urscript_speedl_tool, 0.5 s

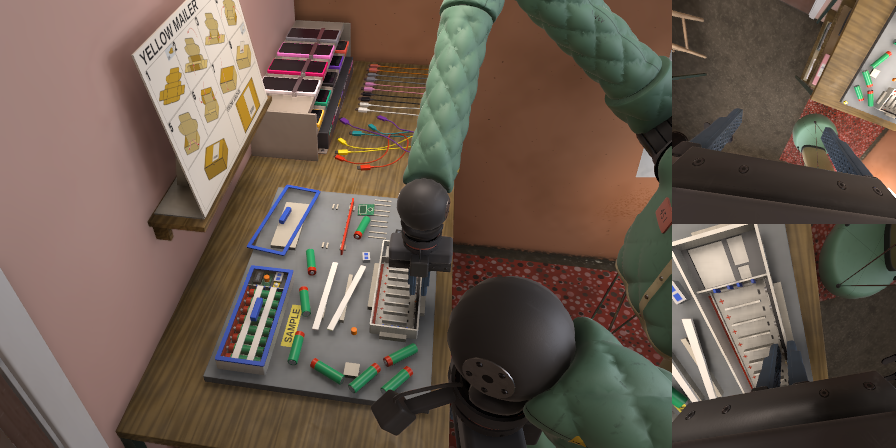R 145 808 715, 4 100 0, 98 -4 -17, 10. L 121 540 245, 0 100 0, 4 0 100, 110. Camera 865, -1 67 74, 100 2 0

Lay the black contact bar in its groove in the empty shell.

speedl(in_tool([0.001, 0.014, 0.005, 0.08, -0.02, 0.00]), a=5) # right
rq_move(231) # right
speedl(in_tool([-0.001, 0.000, 0.000, 0.00, 0.00, 0.00]), a=5) # left
rq_move(0) # left
